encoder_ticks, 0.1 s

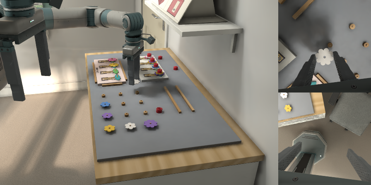R joints 119 46 -83 129 -56 98 -93, 397 -196 311, 0 0 -100, 0 -100 0, 128. L joints 73 61 -70 112 84 -97 36, 549 367 69, 0 0 -100, -22 -98 0, 49. Torso joints 691. Base. Camera 753 -793 616, -14 88 -46, 99 15 -1
3403,2571,1107,3520,1408,3163,992,128,2883,2738,1246,3317,3002,940,2463,49,691,0,0,2048

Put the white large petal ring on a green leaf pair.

3403,2571,1107,3520,1408,3163,992,128,2864,2839,1262,3360,3021,956,2444,46,692,0,0,2048
